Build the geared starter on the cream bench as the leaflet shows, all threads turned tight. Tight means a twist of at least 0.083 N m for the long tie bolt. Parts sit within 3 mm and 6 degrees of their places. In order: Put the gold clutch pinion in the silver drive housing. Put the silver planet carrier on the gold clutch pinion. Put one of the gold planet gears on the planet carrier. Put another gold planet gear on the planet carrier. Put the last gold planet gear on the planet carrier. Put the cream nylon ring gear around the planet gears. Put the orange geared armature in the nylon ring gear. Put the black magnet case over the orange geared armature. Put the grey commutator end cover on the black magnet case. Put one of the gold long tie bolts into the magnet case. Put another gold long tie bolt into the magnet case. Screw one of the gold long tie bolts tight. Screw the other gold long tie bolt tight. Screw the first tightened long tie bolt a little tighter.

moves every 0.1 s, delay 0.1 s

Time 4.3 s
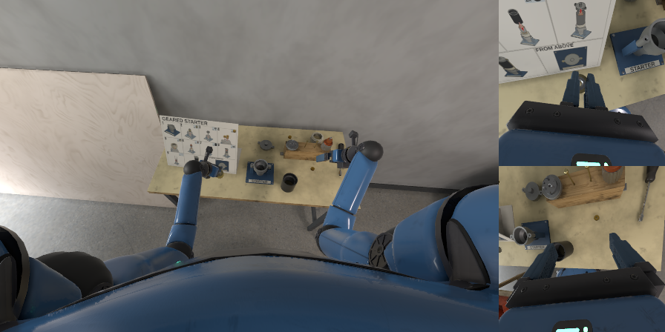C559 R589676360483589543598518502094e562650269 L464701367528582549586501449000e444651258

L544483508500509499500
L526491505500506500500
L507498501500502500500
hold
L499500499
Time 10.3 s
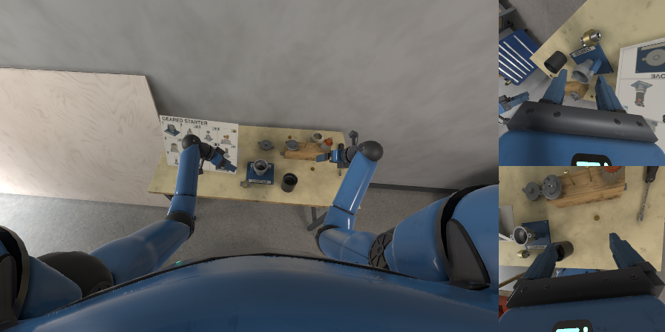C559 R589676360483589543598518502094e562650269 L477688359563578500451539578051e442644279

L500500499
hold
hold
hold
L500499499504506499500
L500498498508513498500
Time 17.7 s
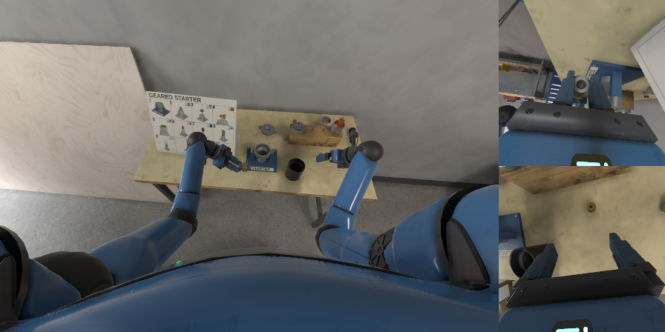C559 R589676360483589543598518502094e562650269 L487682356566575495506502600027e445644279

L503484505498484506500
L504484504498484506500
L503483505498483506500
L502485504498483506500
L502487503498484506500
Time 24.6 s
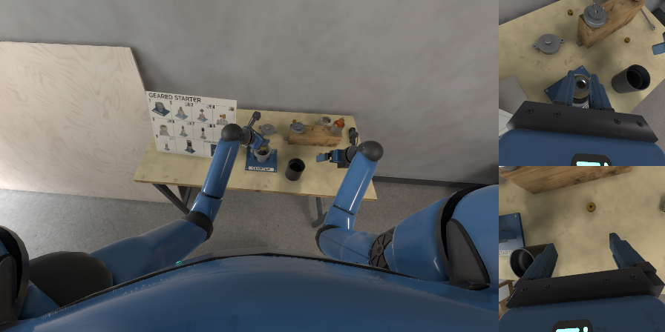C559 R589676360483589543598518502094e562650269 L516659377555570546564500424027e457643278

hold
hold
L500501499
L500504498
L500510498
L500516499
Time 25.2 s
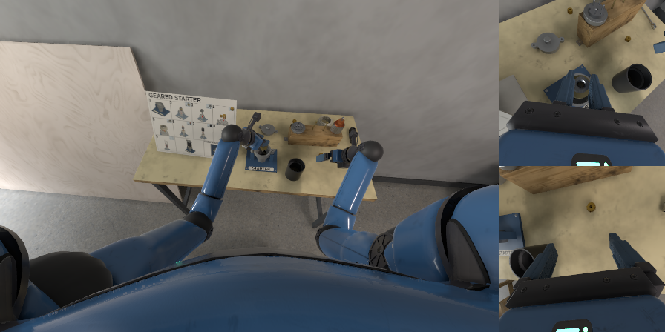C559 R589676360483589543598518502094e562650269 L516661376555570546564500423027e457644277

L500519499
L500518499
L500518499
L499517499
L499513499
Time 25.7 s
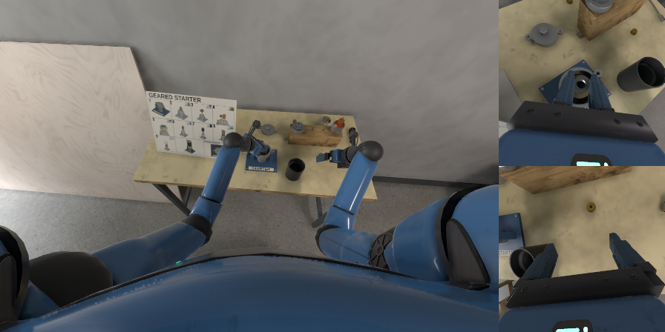C559 R589676360483589543598518502094e562650269 L516672376555570546564500423027e456645275

L499509500
L500508499
L500507499
hold
L500501499
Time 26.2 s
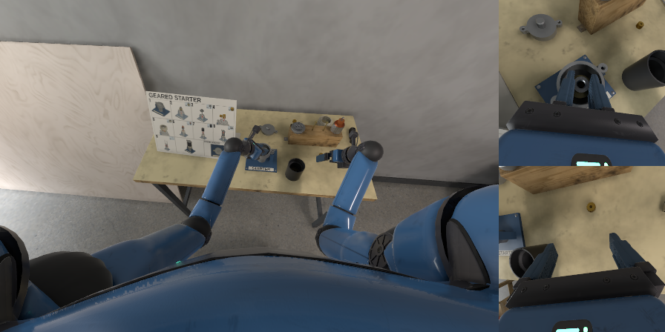C559 R589676360483589543598518502094e562650269 L516677376555570546564500423027e456645275

hold
hold
L500500499
L500500500500500500510
L500500500500500500506
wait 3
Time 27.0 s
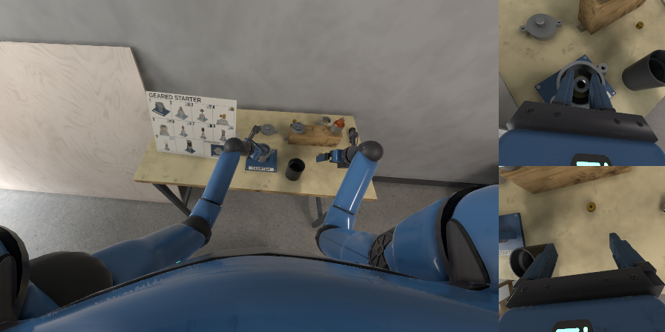C559 R589676360483589543598518502094e562650269 L516677377555570546564500423033e456645275

hold
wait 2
R490491510502492498500 L500485499
R480483519504485496500 L499473497
R476479522504482496500 L494479485500501500500
R476479522504482496500 L488492471500502499513
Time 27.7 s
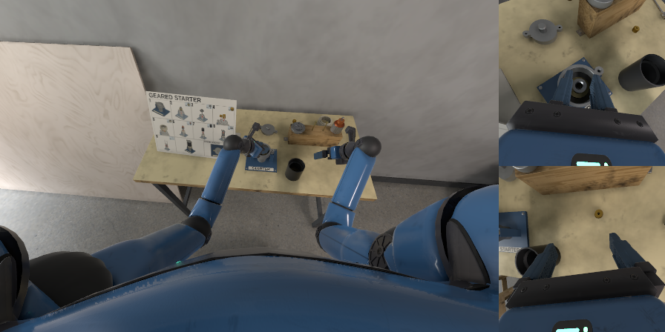C559 R583671366480588543598514517094e563648274 L516670375555570546564500423033e455646273

R476479522505483497500 L485496463501503499500
R476480522505483497497 L485496460501503499530
R476481523505482497500 L484497459501503499500
R477483526506483498496 L483497459501503499530
R480486530506484499500 L484497459500503499500
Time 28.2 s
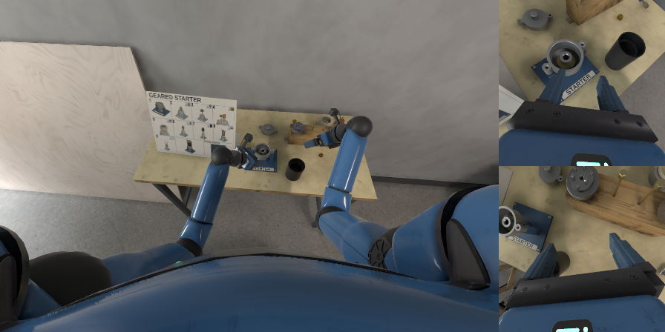C559 R570660379471585543587505550094e564643287 L507668354558568544560500420070e448652253

R483491533505484499500 L486498463500503499500
R485496536504488500500 L491499478
R488500539503492501500 L497500493
R491506544501493501500
R494510545501494501500
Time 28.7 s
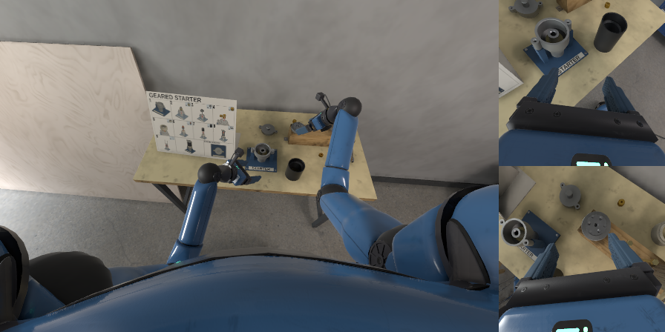C559 R561657399461582541572500569090e565632304 L502667341560567543558500418080e444653244

R497507528
R500502508
R501499499
hold
L500499499
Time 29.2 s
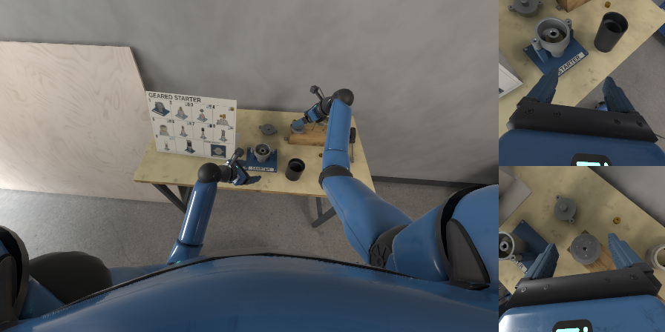C559 R560660409458582539569500572090e566627309 L502667341560567543558500418080e444653244

hold
R500501502
hold
hold
hold
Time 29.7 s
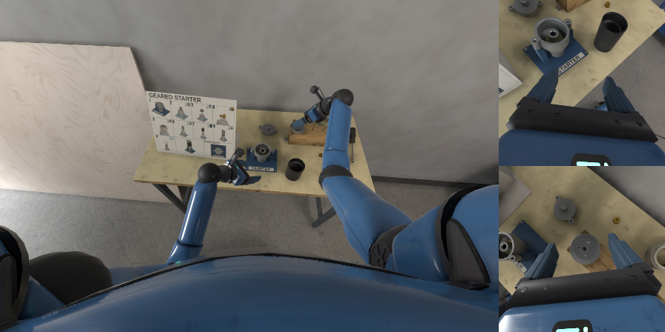C559 R560660409459582540569500572090e566627309 L502667341560567543558500418080e444653243

R499515502
R498530504
R497529503
R499520502
R500510500
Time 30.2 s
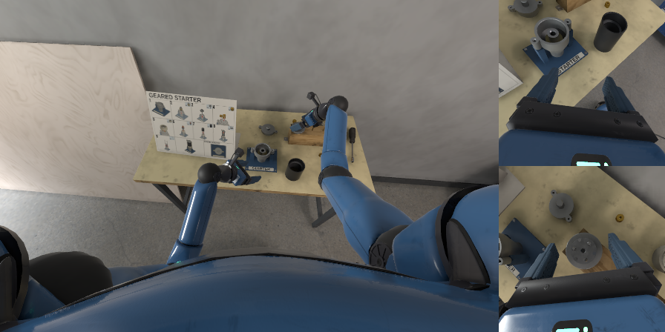C559 R559672410458582539569500572090e565627309 L502667341560567543558500418080e444653243

hold
hold
R500499500500500500460
R500500500500500500460
R500500500500500500460
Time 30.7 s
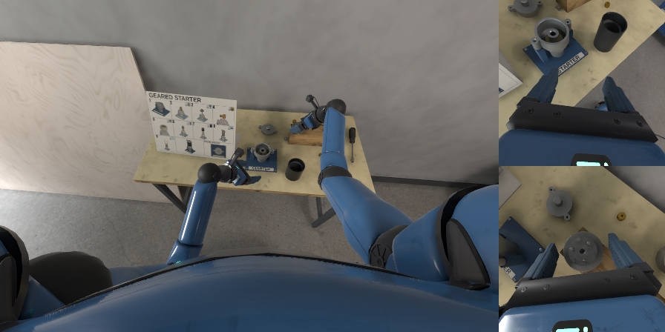C559 R559672411459582540569500572090e565627310 L502667341560567543558500418080e444653244

hold
R500499500500500500460
R500499500500500500490
R500499500500500500490
R500499500500500500490
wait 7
R499498499
hold
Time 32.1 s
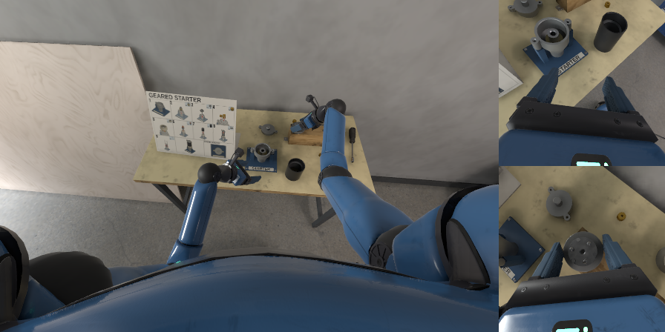C559 R559672411459582540569500572071e565627309 L502667341560567543558500418080e444653243

hold
R500498499
hold
R500496499
R500484499
R500471500
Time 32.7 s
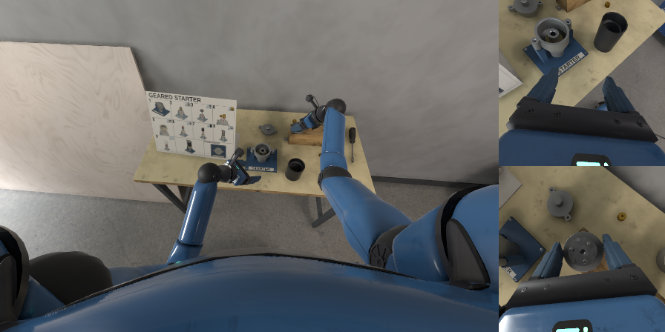C559 R559670410459582540569500572071e565627309 L502667341560567543558500418080e444653243

R500464499
R500464499
R500466499
R497469497
R482480487
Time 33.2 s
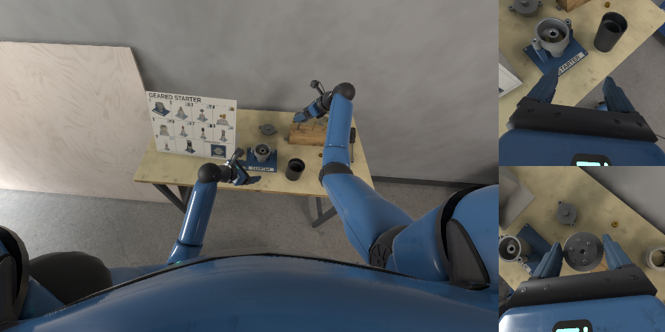C559 R558651410459582540569500572071e565625311 L502667341560567543558500418080e444653243

R466492476500501500500
R458499470
R457498468
R457498468500500500500
R457499469
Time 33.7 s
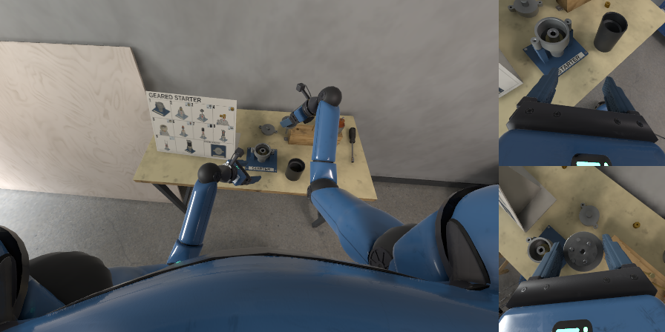C559 R535649393460582540570500571071e555637299 L502667341560567543558500418080e444653244

R456499468
R456499467
R459499469500499500500
R464499474500498501500
R479505485
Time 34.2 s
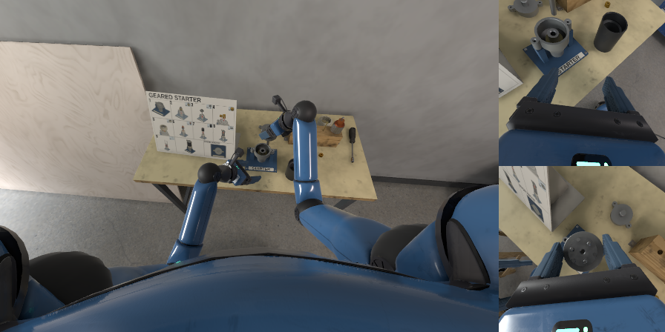C559 R514649378459582540570500572071e546644287 L502667341560567543558500418080e444653244

R494510495
R500507500
R501501500
hold
hold
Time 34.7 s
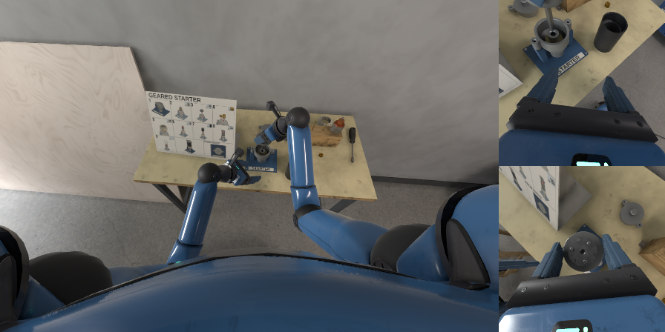C559 R512653376458582539569501572071e545645285 L502667341560567543558500418080e444653243

hold
R500499500
hold
R500501501
R500502501
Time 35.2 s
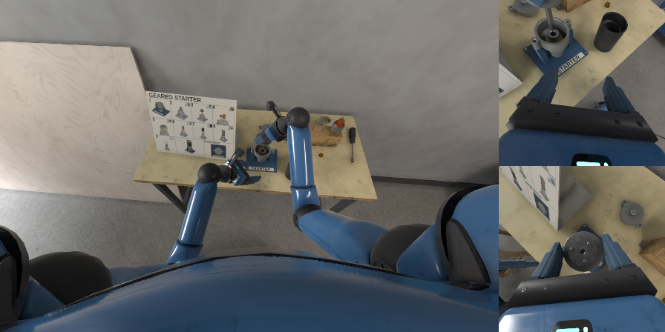C559 R512653377458582539569500572071e546645285 L502667341560567543558500418080e444653243

R499502500500501500500
R499503500
R500505499
R501507499
R501507499
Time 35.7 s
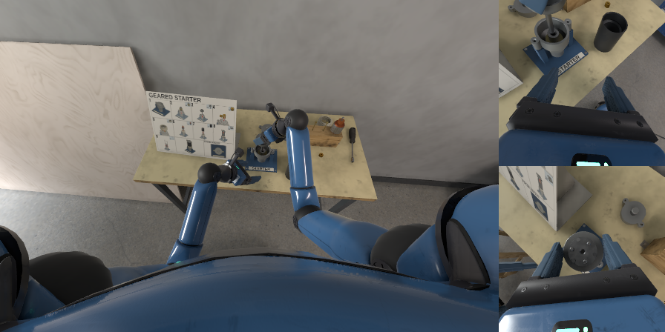C559 R512656377459582540570501572071e546645284 L502667341560567543558500418080e444653243

R500511499
R500518500
R500522500
R501522499
R501519499
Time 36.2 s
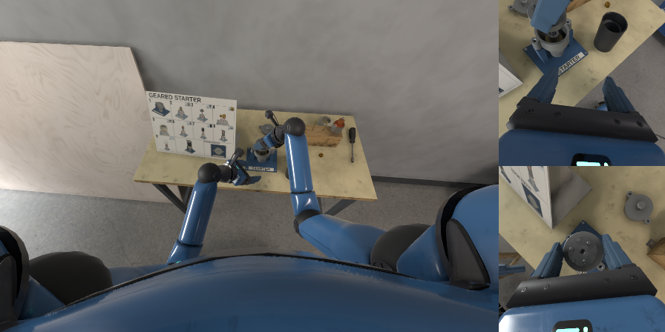C559 R512668377459582540570501572071e546647280 L502667341560567543558500418080e444653243

R500513499
R500508499
R500507499
R500505499
hold
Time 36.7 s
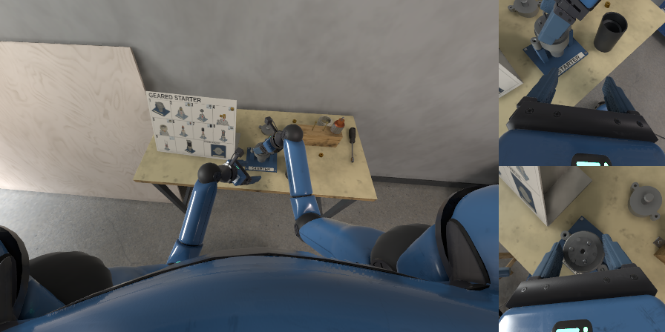C559 R512672377459582540570500572071e547648278 L502667341560567543558500418080e444653244

hold
hold
R500500499500500499511
R500499499
hold
hold
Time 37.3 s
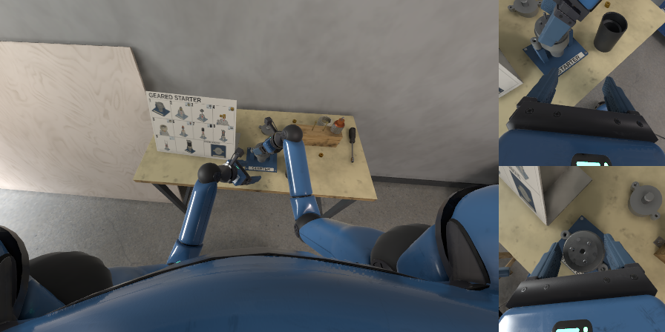C559 R512672377459582540570500572082e546648278 L502667341560567543558500418080e444653244

R500500500
hold
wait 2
R500483500
R503468499
R520471492500504500500
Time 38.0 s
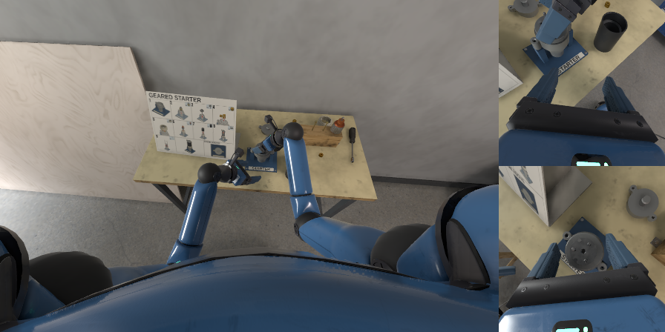C559 R513665377459582540570500572082e546647280 L502667341560567543558500418080e444653244

R538481484500509500500
R545488483500511500500
R546493486500512500496
R546500491500513500500
R545505497500513500489
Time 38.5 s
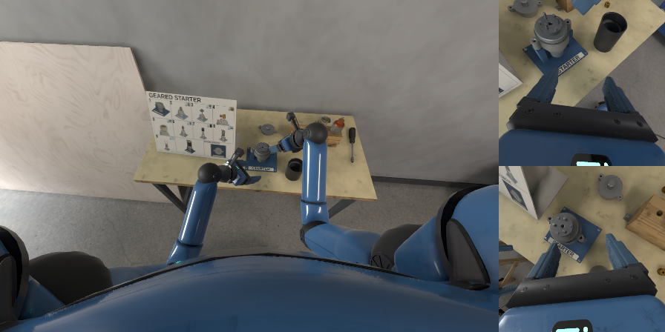C559 R536659370468582548583500555082e551650272 L502667341560567543558500418080e444653244

R544511503500513500500
R545518507500513500483
R545522510500512500500
R545524512500512499493
R545525514500512499500
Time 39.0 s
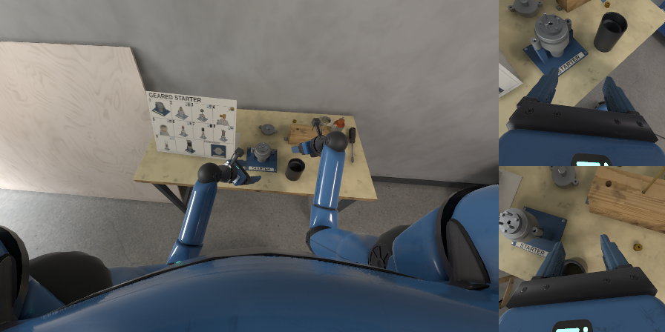C559 R564671374482582554595500532057e556650269 L502667341560567543558500418080e444653244

R544525514500512500494
R544525513500512500500
R544524513501511499493
R544524513501511499500
R541523512500510499500
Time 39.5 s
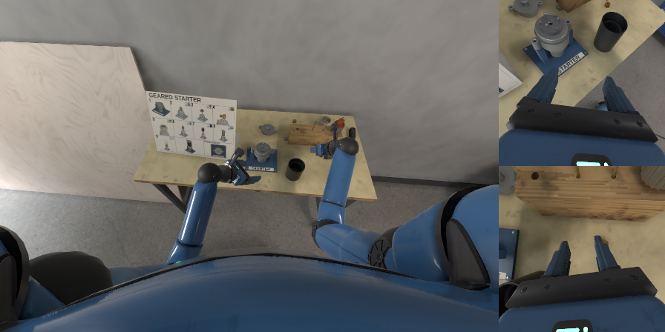C559 R586684381492582557599500513044e561649274 L502667341560567543558500418080e444653244

R525513507500506499500
hold
hold
R499499500500500500500
hold
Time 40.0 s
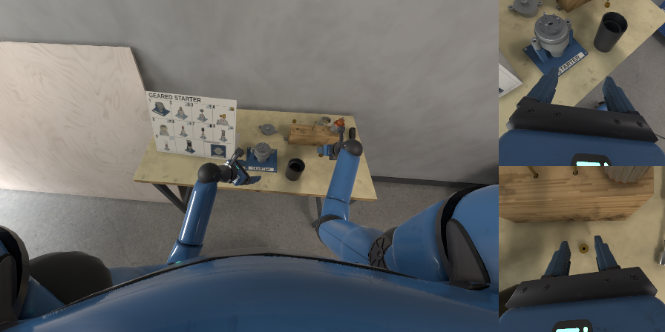C559 R593687383496582557600500507044e563648276 L502667341560567543558500418080e444653244

R500502501
R499510503
R498517504
R499517503
R499513502
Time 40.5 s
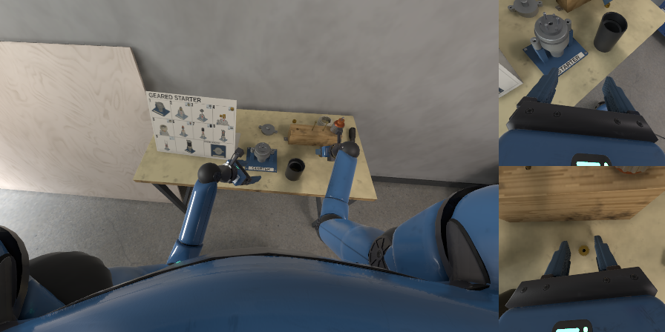C559 R592693384496582557600500507044e563647277 L502667341560567543558500418080e444653244

hold
R500501500
hold
R500500499500500500460
R500500500500500500460
R500500500500500500460
hold
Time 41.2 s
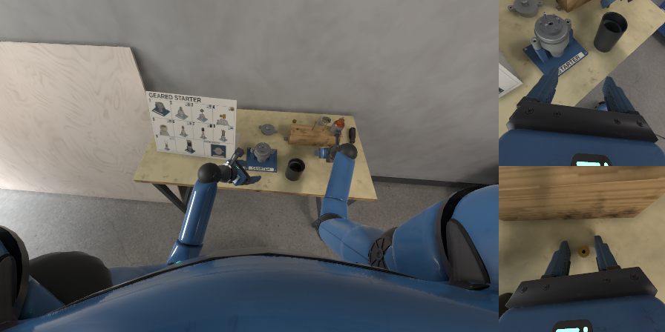C559 R592695384496582557600500507044e563647277 L502667341560567543558500418080e444653244

hold
R500499500500500500465
hold
hold
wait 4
R500488500
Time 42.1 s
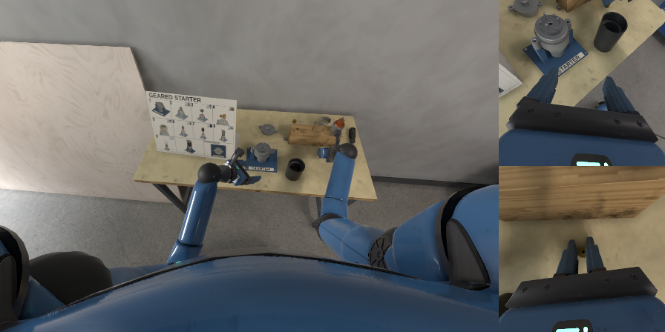C559 R592695384496582557600500507019e563647277 L502667341560567543558500418080e444653244

R497477499500499500500
R479475497500494500500
R459477495500489500500
R452478494500486500500
R451478495500485501500
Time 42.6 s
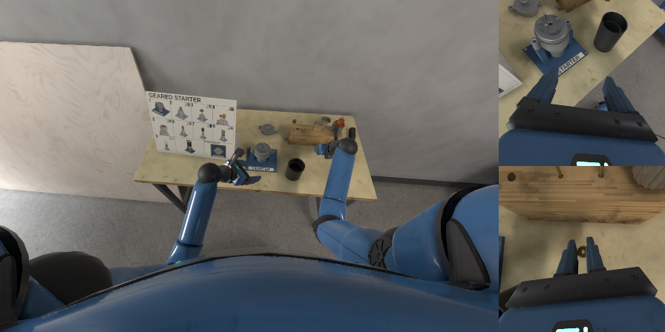C559 R580683383490582556598499519019e560648275 L502667341560567543558500418080e444653244

R451478494500485501500
R451478494500485500500
R451479494500484500500
R451478494500484501500
R450477494500484501500
